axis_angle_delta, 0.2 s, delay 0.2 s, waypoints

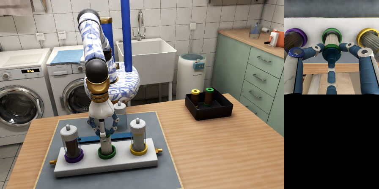R 626 7 1003, 1 0 -100, 51 86 0, 36, tips 0 -26 146, 23 13 146, -22 13 146. Base. Camera 1278 70 1507, -88 11 -47, 13 99 -2

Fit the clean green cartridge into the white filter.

position: -0.1 0.0 -0.2; rotation: -0.24 0.37 0.90 0.9; gripper: 2.2; thumb: 0.0 1.3 -0.6; index: -1.7 -1.1 -0.8; middle: 1.6 -0.9 -0.8
base: 0.0 0.0 0.0
